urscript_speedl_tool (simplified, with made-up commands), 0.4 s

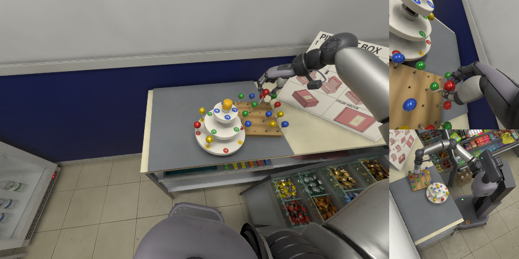R 268 349 404, 1 100 3, -84 -1 54, 19, tips 13 23 104, 20 54 105, 6 54 105, -8 34 51. Base. Head 9 56. Camera 511, 0 83 55, 100 0 0

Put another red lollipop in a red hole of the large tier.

speedl(in_tool([0.112, 0.155, -0.047, 0.03, 0.07, -0.68]), a=5)
rq_move(242)
set_thumb([0.000, 0.000, 0.000])
set_index([0.000, 0.000, 0.000])
set_middle([0.000, 0.000, 0.000])
set_ring([0.000, 0.000, -0.003])
set_base([0.000, 0.000, 0.000])
set_head([0.00, 0.00])
